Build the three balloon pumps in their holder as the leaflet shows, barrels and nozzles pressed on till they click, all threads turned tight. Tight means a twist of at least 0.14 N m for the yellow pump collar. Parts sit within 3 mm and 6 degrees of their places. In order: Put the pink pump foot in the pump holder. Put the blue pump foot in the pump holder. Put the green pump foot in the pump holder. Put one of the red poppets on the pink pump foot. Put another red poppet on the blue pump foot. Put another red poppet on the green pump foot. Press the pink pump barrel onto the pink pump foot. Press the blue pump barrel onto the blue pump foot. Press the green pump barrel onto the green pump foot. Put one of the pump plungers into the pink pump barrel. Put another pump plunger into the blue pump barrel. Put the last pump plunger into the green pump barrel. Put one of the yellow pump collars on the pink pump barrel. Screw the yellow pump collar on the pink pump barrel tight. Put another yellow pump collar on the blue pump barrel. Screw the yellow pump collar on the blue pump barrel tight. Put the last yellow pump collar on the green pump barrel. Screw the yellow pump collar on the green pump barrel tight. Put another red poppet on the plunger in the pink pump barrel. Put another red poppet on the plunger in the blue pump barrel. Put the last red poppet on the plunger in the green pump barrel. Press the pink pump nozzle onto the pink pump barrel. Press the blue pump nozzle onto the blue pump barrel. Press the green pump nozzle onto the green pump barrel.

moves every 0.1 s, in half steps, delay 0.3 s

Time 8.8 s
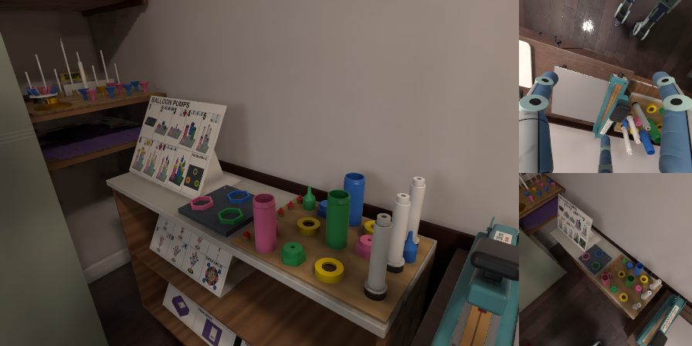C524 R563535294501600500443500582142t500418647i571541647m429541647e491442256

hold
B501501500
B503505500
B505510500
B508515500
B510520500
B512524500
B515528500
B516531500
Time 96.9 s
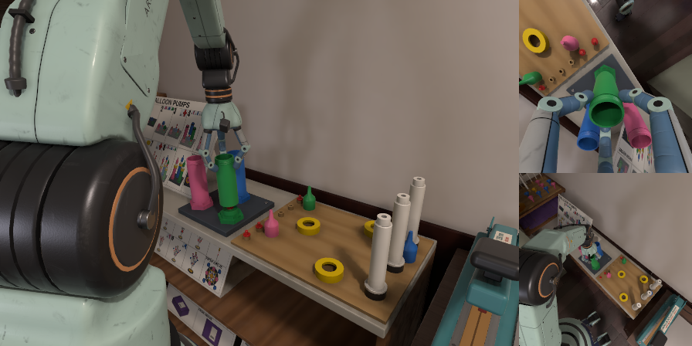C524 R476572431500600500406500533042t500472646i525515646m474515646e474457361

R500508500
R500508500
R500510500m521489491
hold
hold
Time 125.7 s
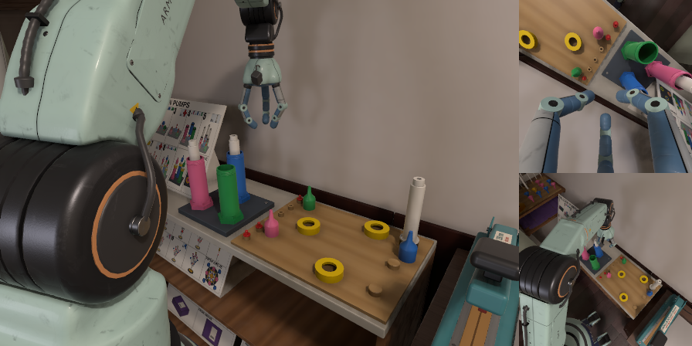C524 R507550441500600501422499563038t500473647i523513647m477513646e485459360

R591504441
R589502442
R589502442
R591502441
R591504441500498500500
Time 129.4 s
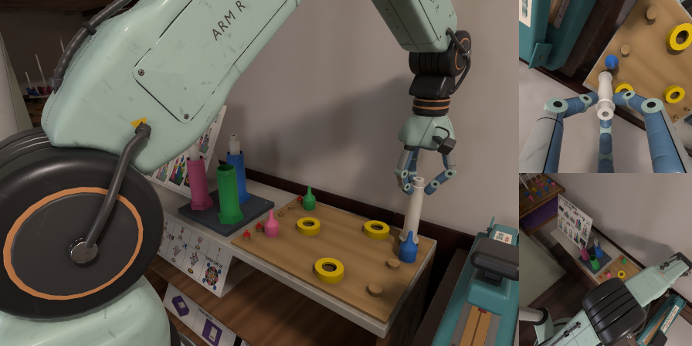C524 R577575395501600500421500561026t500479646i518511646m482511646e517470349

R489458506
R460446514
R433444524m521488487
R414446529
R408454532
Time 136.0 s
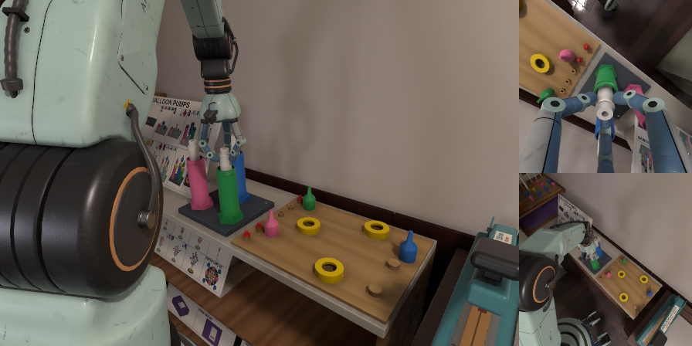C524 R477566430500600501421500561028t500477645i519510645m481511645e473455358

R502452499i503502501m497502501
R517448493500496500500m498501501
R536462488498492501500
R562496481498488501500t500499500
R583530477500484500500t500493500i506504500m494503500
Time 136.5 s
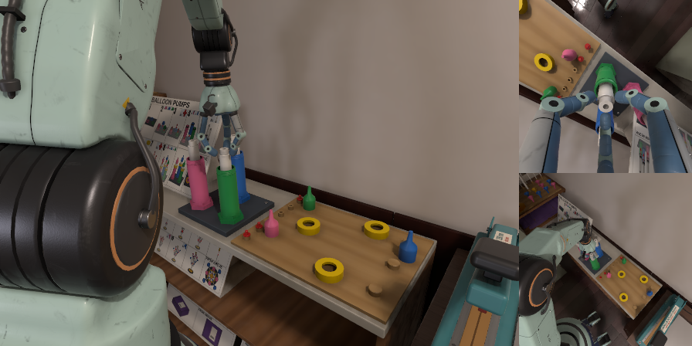C524 R477561431500600501421499561035t500474646i522512646m478513646e473453356

R588550474500482500500t500486500i512507500m488507500
R585560473499482498500
R582564475501484497500
R580568476502484499500
R576570476500484500500
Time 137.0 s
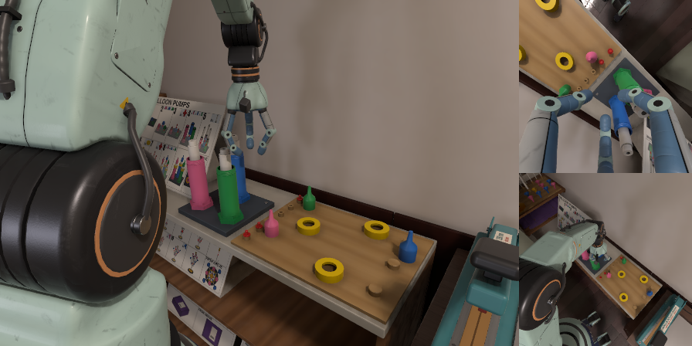C524 R497564424499600500413499549054t500464646i530517646m470517647e482454354

R574572477499484498500
R569576480501486497500
R556574482501488497500
R536562488
R517546493499496498500
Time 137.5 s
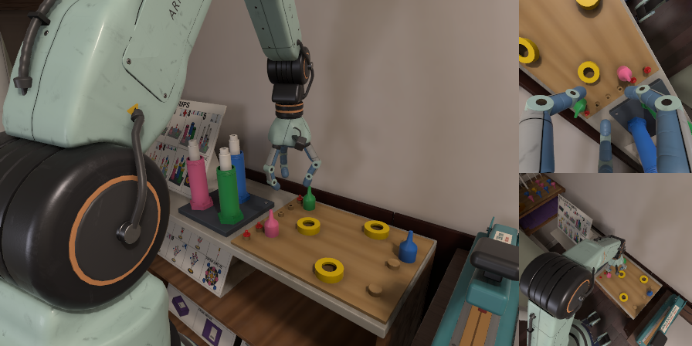C524 R518583418499600500406499534064t500460646i535520646m465520646e494463360

R505532497
R500520500
R500512500
R500506500
R500504500
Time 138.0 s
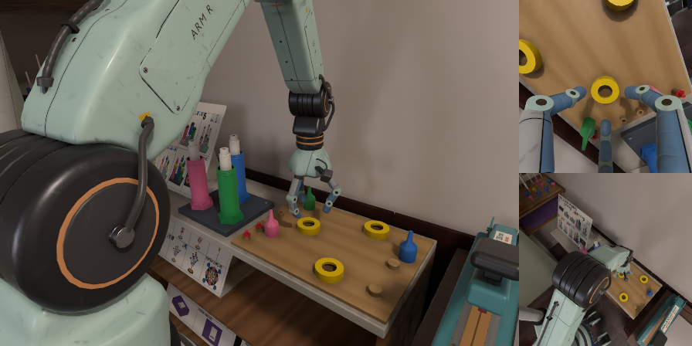C524 R525596416500600500404500529064t500460646i535520646m465520646e499469364

hold
hold
hold
hold
R498524501
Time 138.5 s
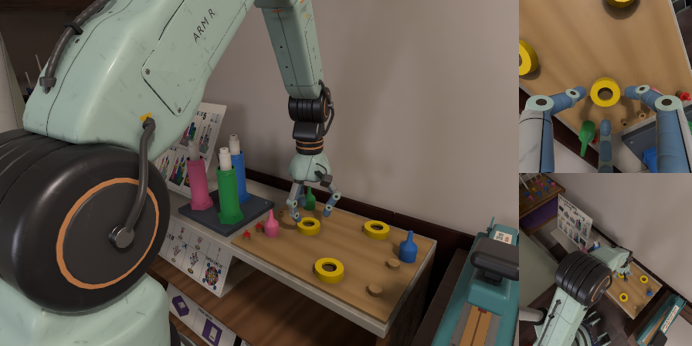C524 R525598416500600500404500529064t500460646i535520646m465520646e499470365

R499546503501500502500
R501544502
R500528500
R499514498
Rt500504500i496498500m504498500
R500502500
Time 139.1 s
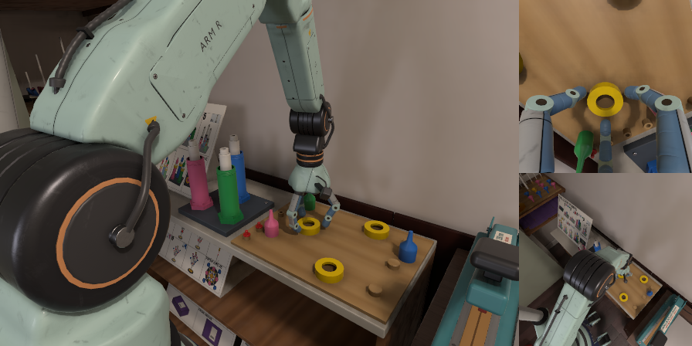C524 R525607416500600500404499530064t500460646i535520646m465520646e501475369

R501502502t500504500m504498500
Rt500504500i496498500m504497500
Rt500504500i496498500m504497500
Rt500500501i500500501m501500500
Rt500510497i487492496m514492495
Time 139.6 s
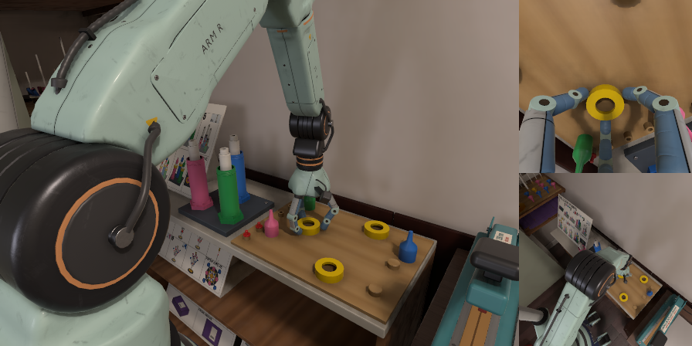C524 R525608416500600500404499529055t500465646i531518646m469518647e502476369

R500496500t500521492i474485488m527485487
R500480500t500526489i469482483m531482483
R498456501t500523491i472484486m527484486
R497426499t500521492i474485487m525484487
R494406501500498500500t500520492i475486488m524484488
R484400508500492500500t500519493i475487489m524484489
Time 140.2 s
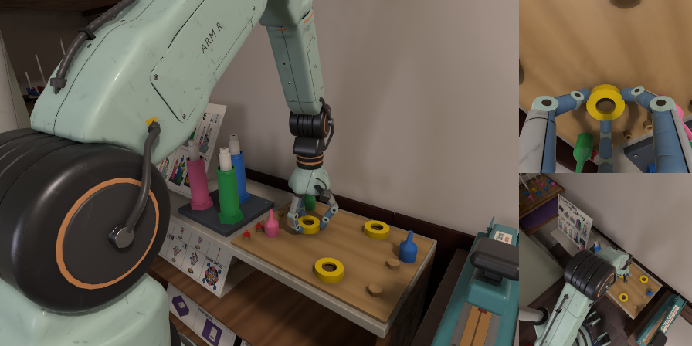C524 R525606416500600501404500530049t500467646i528516646m473517646e501475368

R470400516500488500500i476487489
R454406524498480501500m523485489
R441416529498474501500
R428428535500470500500
R421438539500466500500
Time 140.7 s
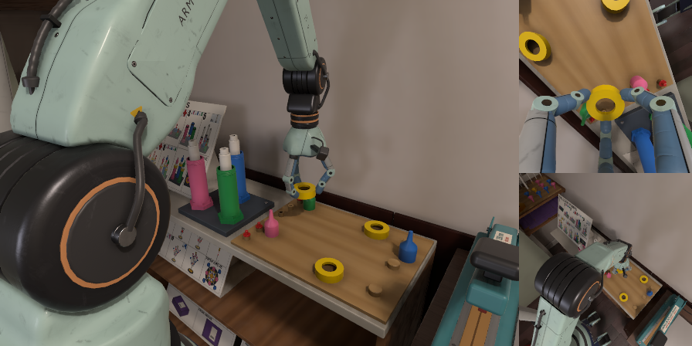C524 R520579419500600501403500523049t500467646i528516646m472517646e491459357

R416448542498464501500
R415456544499464503500
R414464543501462502500
R414470543500462500500
R412472544500462500500
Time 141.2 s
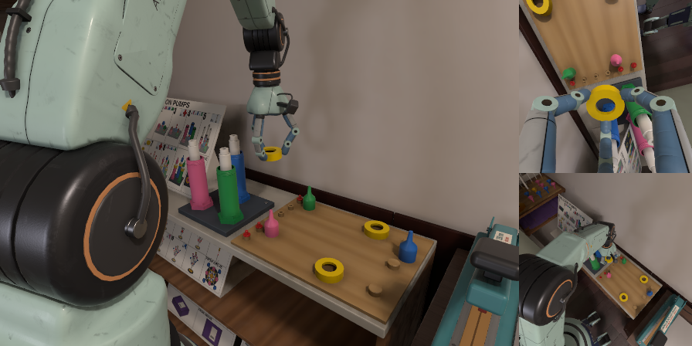C524 R501562428501600501400501495049t500467646i528516646m472517646e482455355

R412474544501462502500
R412476544501462502500
R412480544499464503500i477488489m522484489
R416490542499464503500
R421502539500466500500
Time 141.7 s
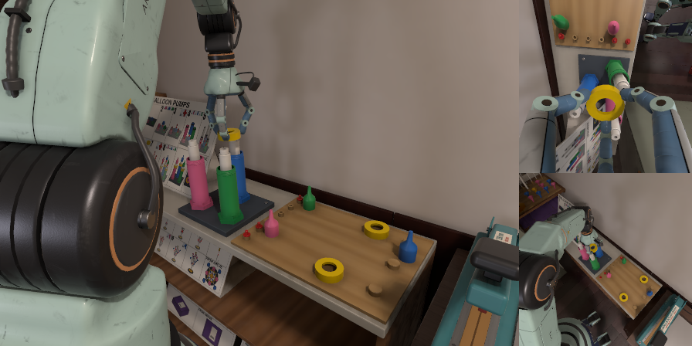C524 R477553439501600501409501460049t500467646i528516646m472517646e473455360

R442516528500476500500
R465528516501486502500i477487490m524484489
R486526507
R496520502501498502500
R500512500
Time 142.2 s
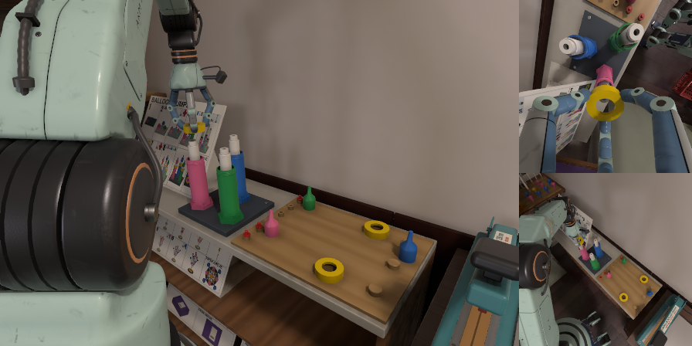C524 R455553450501600500426500432049t500467646i527516645m471516646e463462369

R500508500
hold
hold
hold
hold
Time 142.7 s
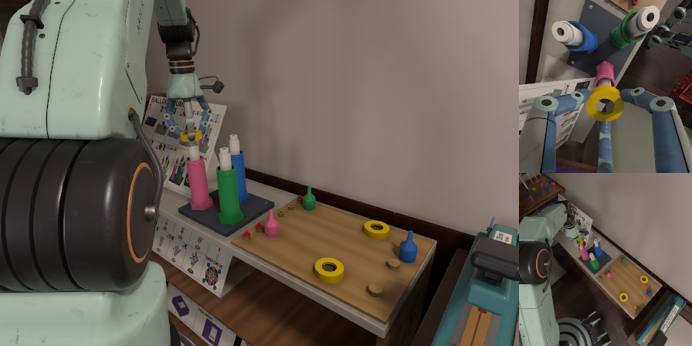C524 R453557451500600500428500431049t500467646i527516645m471516646e463463370

hold
R503508501502500499500
R503514501
R502520499502500499500
R502522499i478486490m525485488
R500522500
R500520500
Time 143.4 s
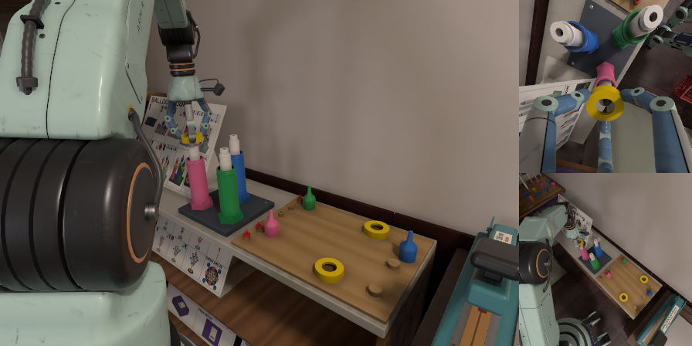C524 R454558451500600501428501431049t500467646i527516645m471516646e463463370

R500520500
R500522500
R500522500
R500522500
R500520500
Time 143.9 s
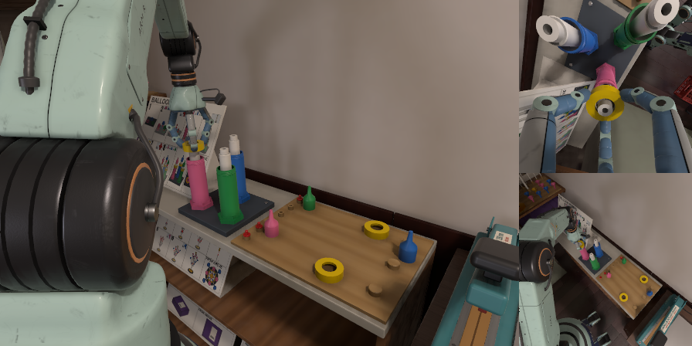C524 R454565451500600501428501431049t500467646i528516645m471516646e463465372

R500516500
R502512499
R502508499500502500500
R500504500500518500500
R498502501500538500500
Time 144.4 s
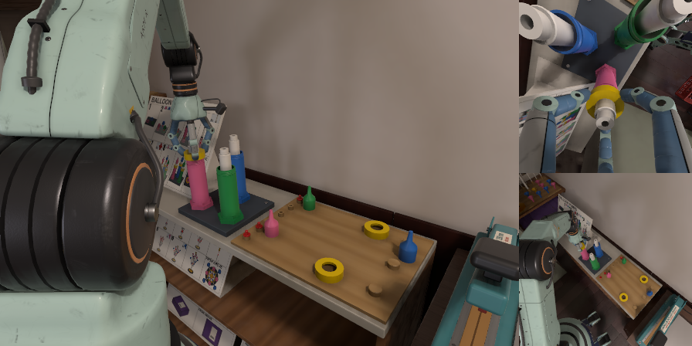C524 R454570451500600502428501431049t500467646i528516645m471516646e463466374

R500500500500560500500
R500500500500578500500
R500502500500594500500m523483488
R497502499500604500500
R497502499500606500500
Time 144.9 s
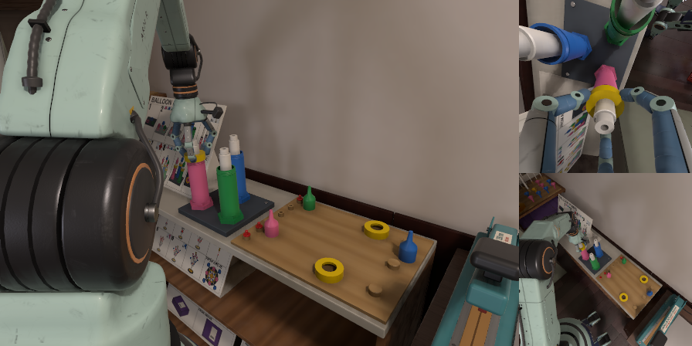C524 R454571451500600502412501453049t500467646i528515645m472517646e463467374

R500500500500606500500
R500500500500608500500t500521492i477487490m524483488
R500502500500608500500
R498502501500608500500
R498502501500606500500
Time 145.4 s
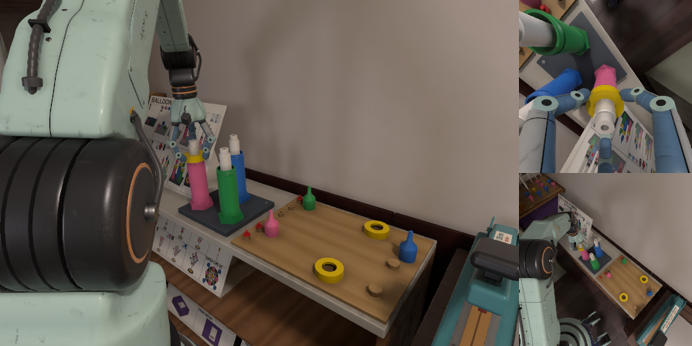C524 R454571451501600501416500555049t500467646i528515645m471516646e463467374

R500502500500606500500
R501500502500608500500
R501502502500608500500
R501502502502606499500
R500500500502608499500
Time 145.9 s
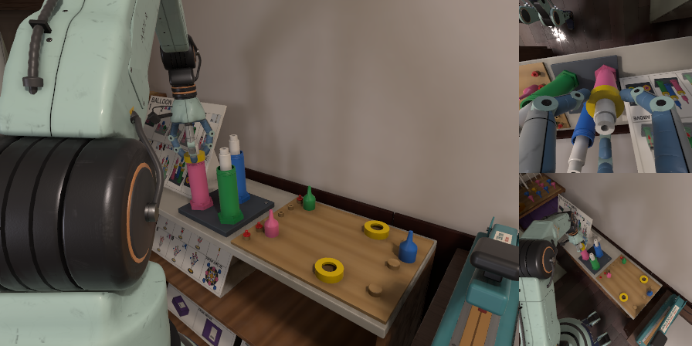C524 R454571451501600500504500600049t500467646i528516645m471516646e463468375

R500500500500608500500
R501502502500606500500
R501502502500606500500
R500500500500606500500
R500502500502608499500
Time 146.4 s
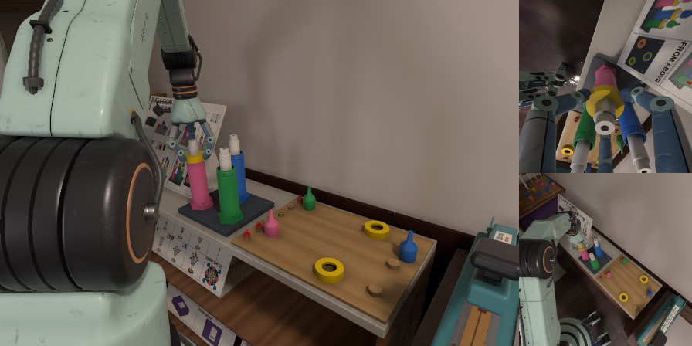C524 R454571451501600500587500548049t500467646i528516645m471516646e463468375

R502502499502608499500
R502500499500606500500
R500500500500598500500
R500502500500588500500
R500502500500568500500
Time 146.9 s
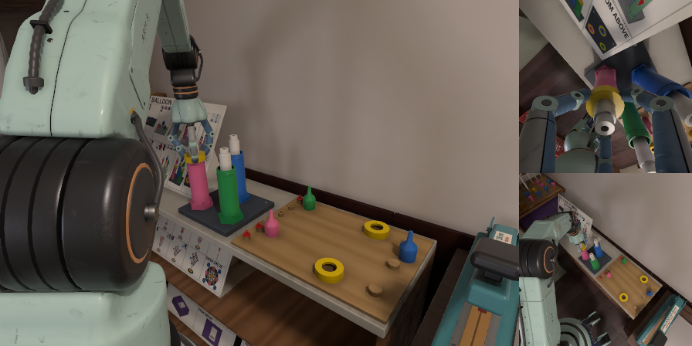C524 R454571451500600500587500451049t500467646i528516645m471516646e463468375

R500500500500550500500t500516494i482490493m519487492
R500500500500532500500t500505498i494496498m507495498
R500502500500518500500t500499500i501500500m499500500
R500502500500508500500t500497500i503502500m497502500
Rt500497500i503502500m497502500
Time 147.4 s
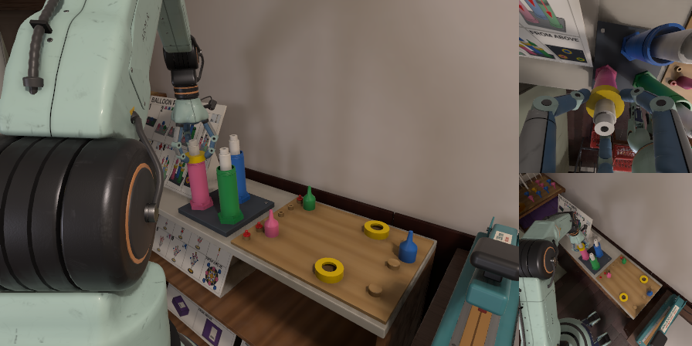C524 R454572451499600501541501409049t500467646i528516645m471516646e463467375

hold
Ri501501500
R500498500500496500500t500499500i501501500m499501500
R500498500500478500500i502501501
R500500500500456500500t500499501i502501501
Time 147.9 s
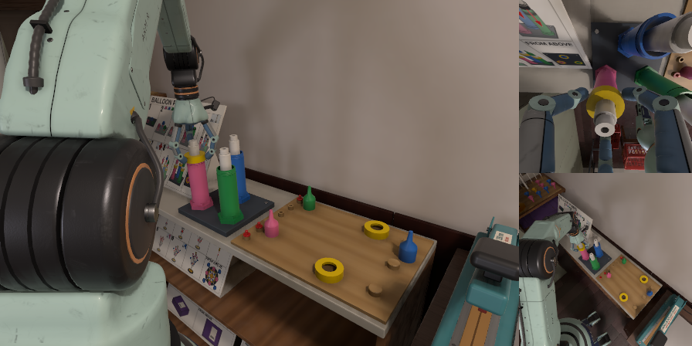C524 R454572451499600501533501406057t500463646i531517646m468518646e463468375

R500500500500430500500m499501501
R498500501500410500500i501501500
R498500501500398500500m499500500
R500500500500396500500
R500500500500394500500
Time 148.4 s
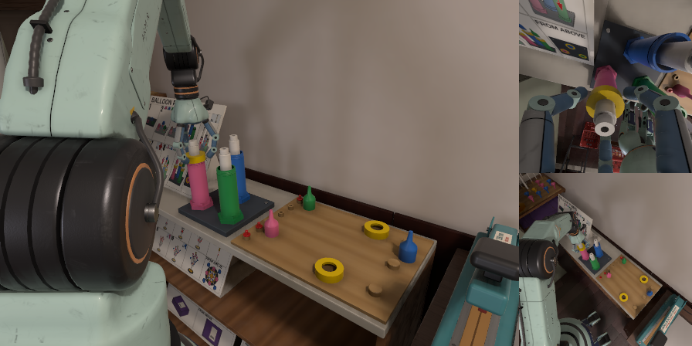C524 R454572451500600500568501427061t500461647i533519646m467519647e463468375

R500500500500392500500
R498500501500392500500
R500500500500394500500
R500500500500392500500
R499500498500392500500
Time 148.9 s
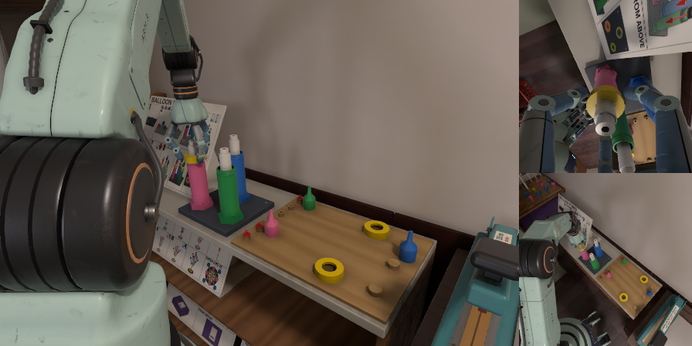C524 R454572451500600500600500509062t500461647i534519646m466519646e463468375

R499500498500394500500
R500500500499392498500
R500500500499394498500
R500500500498392501500
R500500500498394501500
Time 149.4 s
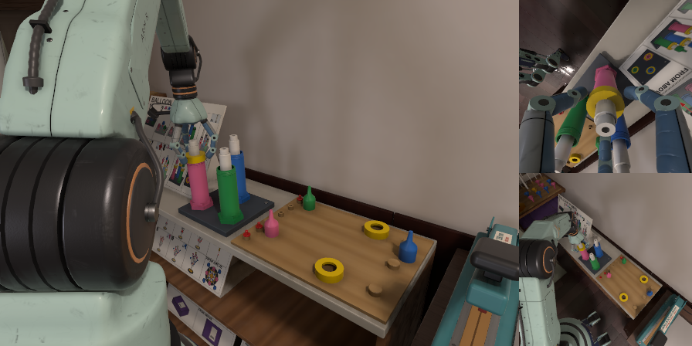C524 R454572451501600501535499594062t500461647i534519646m466519646e463467375

R502500499500392500500
R501500497500392500500
R501500497500394500500
R500500500500394500500
R501500502500394500500
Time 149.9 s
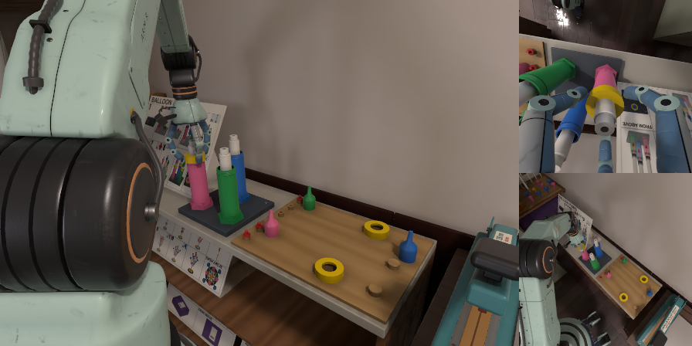C524 R454571451501600501438500578062t500461647i534519646m466519646e463467374

R501500502500396500500
R500500500500402500500
R500500500500422500500
R500500500500442500500t500506500i496498500m504498500
R500500500500464500500
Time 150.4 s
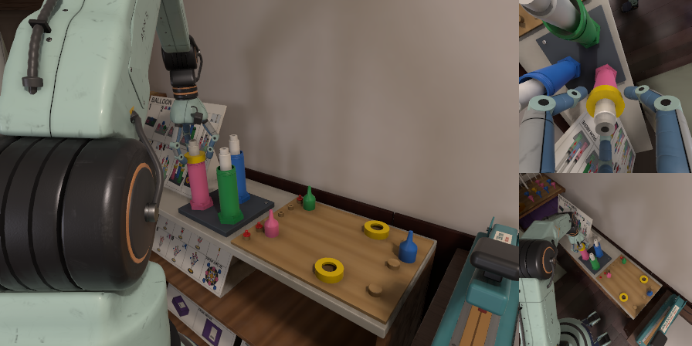C524 R454572451500600501400500498062t500461647i534519646m466519646e463467374

R500500500500484500500t500506500i496498500m504498500
R500500500502512499500i496498500m504498500
R500500500502542499500t500506498i494497498m506497498
R499500498500572500500t500515495i483490494m517490494
R500502500500592500500t500522491i473485488m526484488
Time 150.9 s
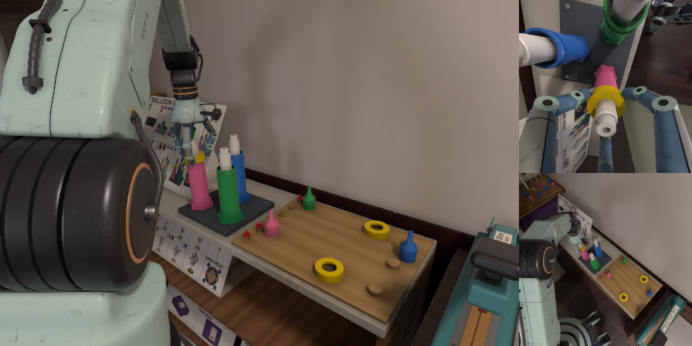C524 R454572451500600501412500452054t500467647i531518646m469518646e463467374

R500500500500602500500t500520492i476486489m524485489
R500500500500606500500t500517494i478488491m521487491
R498500501500606500500t500516494i480489492m520488492
R498500501500606500500t500515495i481490493m519489493
R500500500500606500500t500514495m518489493
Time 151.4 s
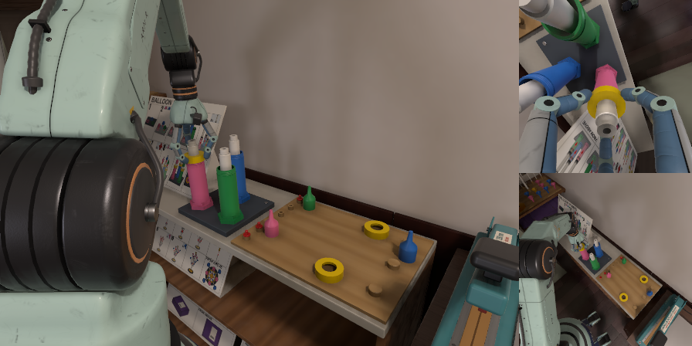C524 R454572451501600502404500529049t500469646i529517646m471517646e463467374

R500500500500606500500i482490493m517489493
R500500500501608502500t500513495
R500500500501608502500
R500500500500608500500
R501500502500608500500t500515495i481490493m518489493
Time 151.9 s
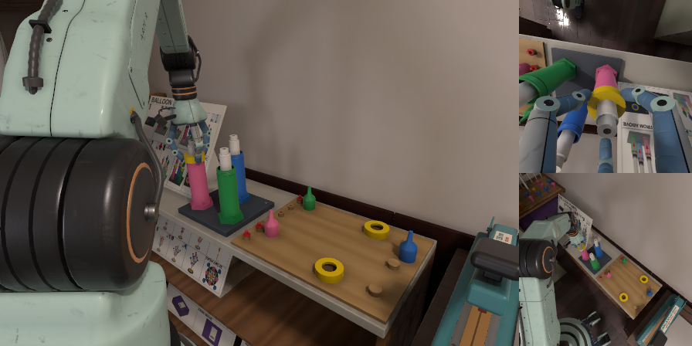C524 R454572451502600501465500594050t500469646i529517646m471517646e463467375

R501500502500606500500m519489493
R500500500500608500500i480490492m519489492
R500500500500608500500
R500500500500608500500
R501500502500608500500i481490493
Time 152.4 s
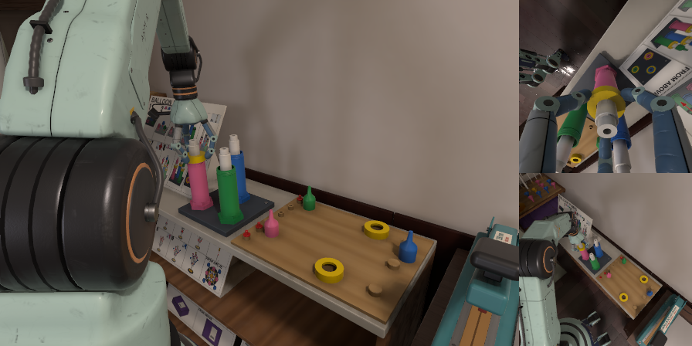C524 R454572451501600500570499572050t500469646i529517646m471517646e463468375

R500500500500608500500
R502500499502606499500
R502500499502606499500
R500500500500604500500
R500500500500598500500
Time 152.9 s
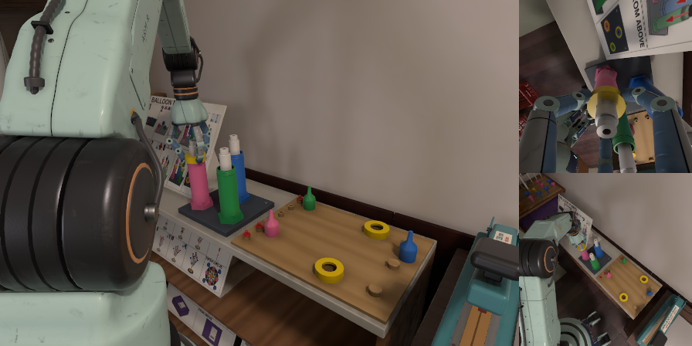C524 R454572451500600500597500477050t500469646i529517646m471517646e463468375

R500500500500580500500
R500500500500560500500t500511496i485492495m514492495
R500500500500536500500t500504499i495497499m505497499
R500500500500518500500t500499500i501501500m499500500
R500500500500508500500t500497500i503502500m497501500
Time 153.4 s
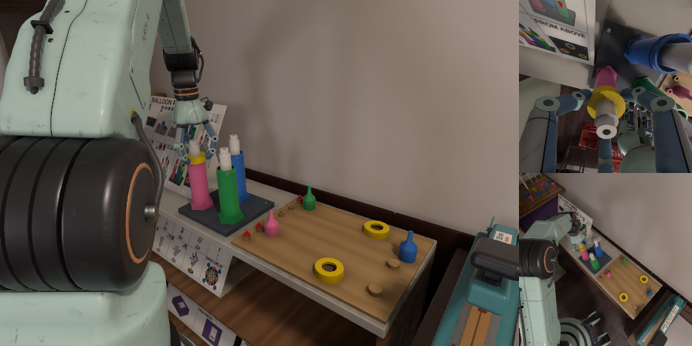C524 R454572451500600500550500413050t500469646i529517646m471517646e463468375

Rt500496500i504502500m496502500
hold
Ri501501500m499501500
R500500500500496500500t500498500
R500498500500480500500t500498500
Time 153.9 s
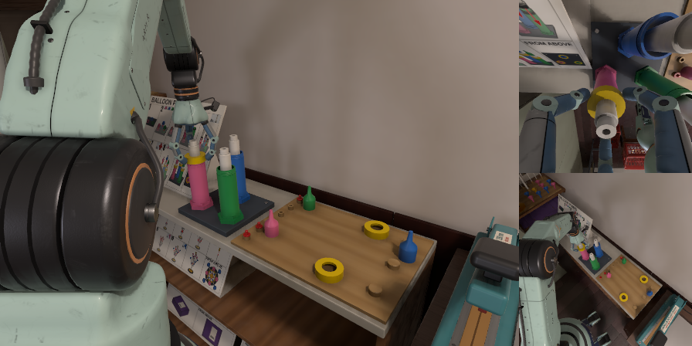C524 R454572451499600500533501406058t500465646i533519646m467518646e463468375

R500498500500458500500t500498500
R500500500500430500500i501500500m499500500
R500500500500408500500
R500500500500398500500
R498500501500396500500
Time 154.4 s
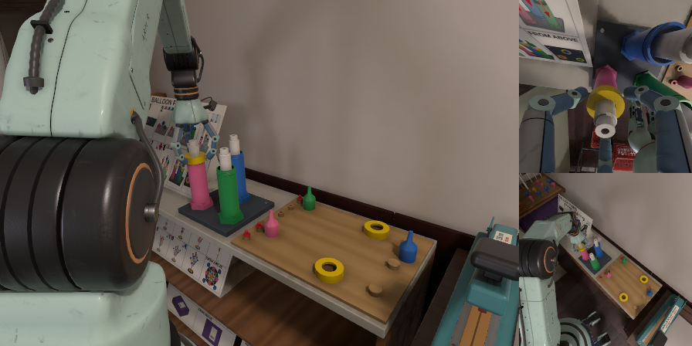C524 R454572451500600500548500412061t500462646i533519646m467519646e463468375

R498500501500392500500
R500500500500392500500
R500500500500392500500
R499500498500394500500
R499500498498392501500
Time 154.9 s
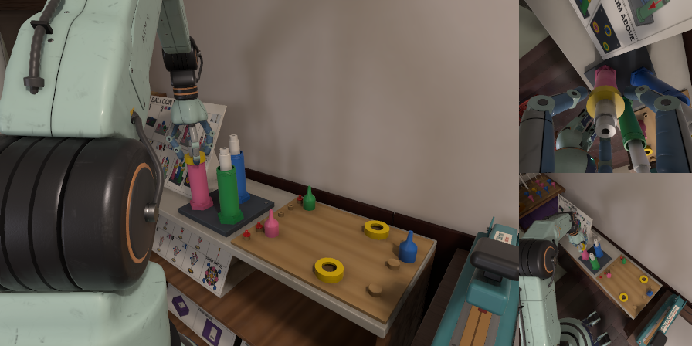C524 R454572451500600500600500499062t500462646i534519646m466519646e463468375

R500500500498394501500
R500500500500394500500
R500500500500392500500
R500500500500394500500
R500500500500394500500
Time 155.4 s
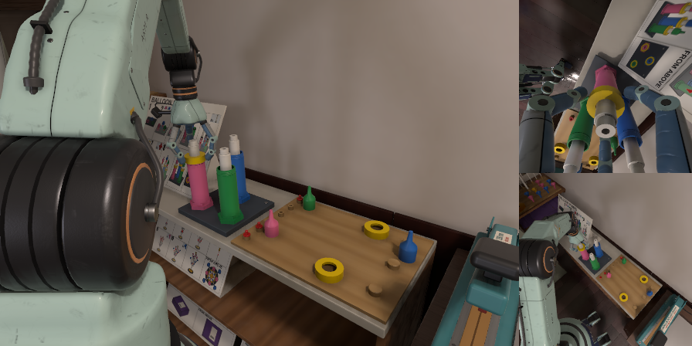C524 R454572451501600500553500585062t500462646i534519646m466519646e463468375

R499500498500392500500
R501500497500392500500
R502500499500394500500
R500500500499392498500
R500500500499392498500
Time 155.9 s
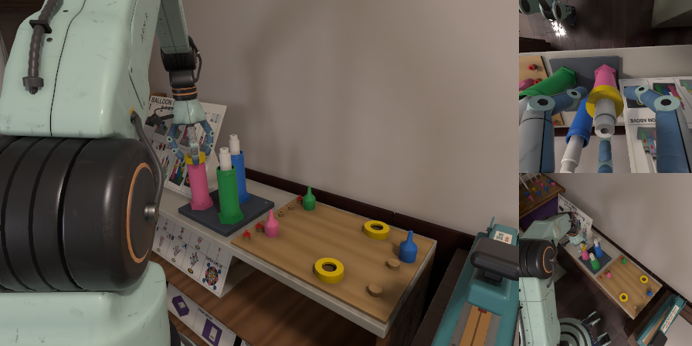C524 R454572451501600501464499593062t500462646i534519646m466519646e463467375

R500500500500394500500
R502500499500396500500
R502500499500402500500
R501500502500422500500
R501500502500444500500t500504500i496498500m504498500
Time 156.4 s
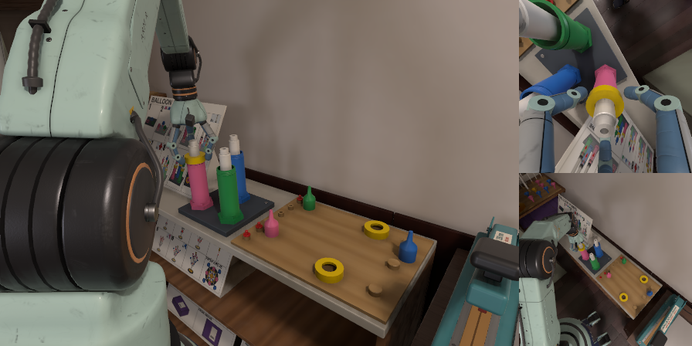C524 R454572451501600502402500518062t500462646i534519646m466519646e463467374

R500500500500464500500
R500500500500484500500t500505500
R500500500500514500500t500504500i496498500m504498500
R500502500500542500500t500505499i494496499m507497499
R499502498500570500500t500515495i479488492m521488492
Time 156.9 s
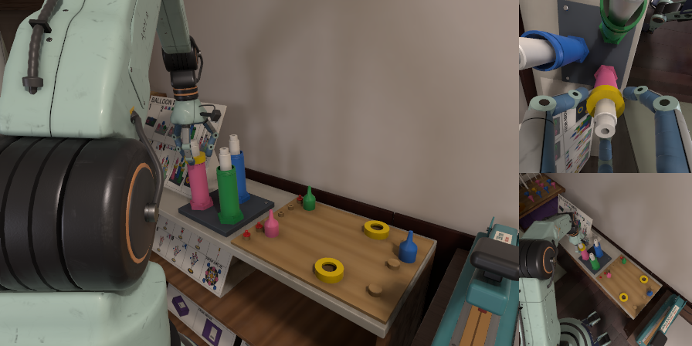C524 R454572451500600502411501454056t500464646i532518646m468518646e463467374

R499500498500590500500t500525489i468482483m532481483
R500500500500602500500i469484484m530482484
R498500501500606500500t500522491i472486486m527484486
R498500501500608500500t500519493i473487488m525485488
R500500500500608500500t500518494i475487489m524486489
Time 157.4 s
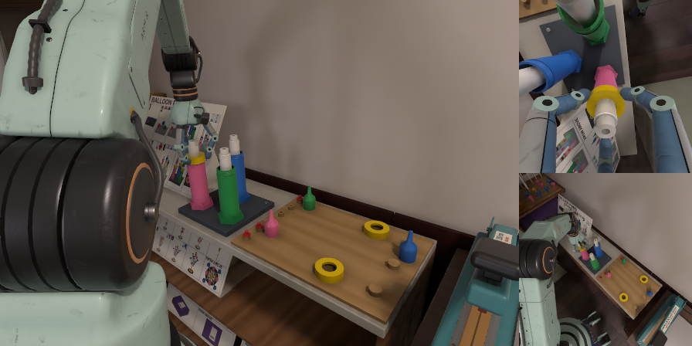C524 R454572451501600502400500509049t500468646i529515646m472516646e463467374

R500500500500606500500t500517494i476488489m523486489
R500500500500608500500i476488490m523487490
R498500501500608500500i476489490
R498500501500606500500t500517494i477489490m522487490
R500500500500608500500
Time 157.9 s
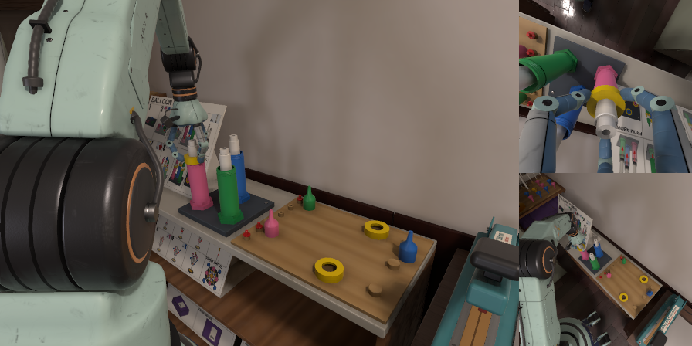C524 R454572451501600501456500590049t500468646i529516646m471516646e463468375

R501500502500608500500
R501500502501608502500
R500500500501606502500
R502500499500608500500
R501500502500606500500
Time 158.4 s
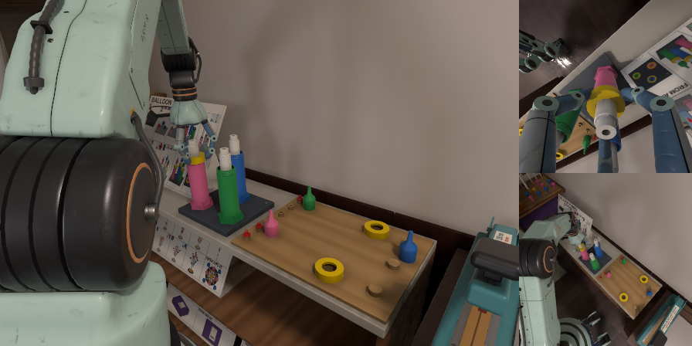C524 R454573451501600500546500589049t500468646i529516646m471516646e463468376

R501500502500608500500
R500500500500608500500
R500500500500608500500
R502500499500606500500
R502500499502604499500
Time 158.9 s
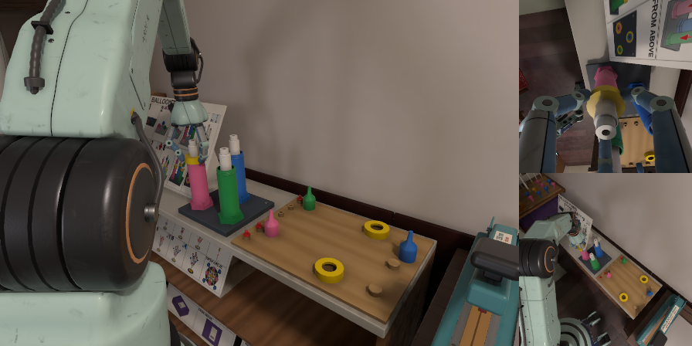C524 R454573451500600500600500497049t500468646i529516646m471516646e463468376

R500500500502598499500
R500500500500578500500
R500500500500558500500t500512496i482492493m517491493
R500500500500536500500t500504499i494497498m506497498
R500500500500520500500t500499500i501500500m499500500
